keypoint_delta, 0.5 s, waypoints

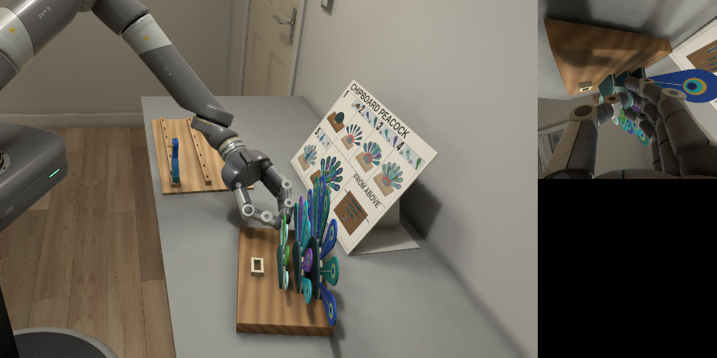R 87 600 808, 60 46 -66, 80 -32 51, 0, tips 0 -10 175, 30 4 176, 0 12 180, -30 6 176. Base. Camera 694, 6 53 85, 99 -11 0

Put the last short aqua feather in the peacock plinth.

R500501497501500502501500502t500502499i500501500m500494498r500500500 B500500500
